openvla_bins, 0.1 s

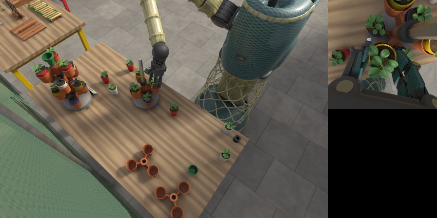R -54 -165 1168, -16 55 82, -35 -81 47, 53. Base. Camera 1129, 0 -50 -86

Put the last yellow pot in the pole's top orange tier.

128 129 129 128 128 128 118 128 128 128
